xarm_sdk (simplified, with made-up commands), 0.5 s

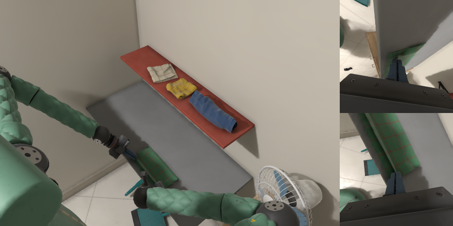R 504 187 26, 52 35 -78, 85 -21 48, 2. L 498 411 27, 51 -53 -68, 83 8 55, 2. Base. Camera 208 -330 1164, 39 57 -72, 82 -57 0
right.set_servo_cartesian([504.0, 186.7, 26.3, 148.3, -23.7, 90.4])
right.set_gripper_position(14)
left.set_servo_cartesian([498.0, 411.0, 26.6, 140.7, 29.0, 74.1])
left.set_gripper_position(17)
base.move(0.0, 0.0, 0.0)

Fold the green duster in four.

right.set_servo_cartesian([504.3, 186.7, 26.9, 148.2, -23.6, 90.4])
right.set_gripper_position(114)
left.set_servo_cartesian([499.0, 411.7, 26.8, 140.6, 28.7, 73.9])
left.set_gripper_position(117)
